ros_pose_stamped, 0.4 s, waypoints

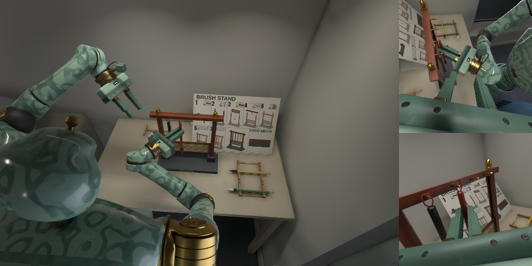R 550 -148 256, 76 -65 0, -65 -76 0, 10. L 518 5 391, -27 -59 -76, -91 42 -1, 36. Base. Camera -23 -257 893, 67 3 -74, 6 -100 2
right_pose: {position: {x: 0.5497, y: -0.1479, z: 0.2558}, orientation: {x: 0.664, y: -0.248, z: 0.662, w: 0.244}}
right_gripper: {position: 0.0100}
left_pose: {position: {x: 0.5182, y: 0.0046, z: 0.3905}, orientation: {x: 0.504, y: -0.793, z: 0.187, w: 0.287}}
left_gripper: {position: 0.0358}
base: {forward: 0.0000, left: 0.0000, turn_left: 0.000}

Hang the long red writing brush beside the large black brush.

right_pose: {position: {x: 0.5590, y: -0.1473, z: 0.2517}, orientation: {x: 0.664, y: -0.244, z: 0.662, w: 0.247}}
right_gripper: {position: 0.0000}
left_pose: {position: {x: 0.5179, y: 0.0042, z: 0.3903}, orientation: {x: 0.505, y: -0.792, z: 0.183, w: 0.289}}
base: {forward: 0.0000, left: -0.0001, turn_left: 0.000}
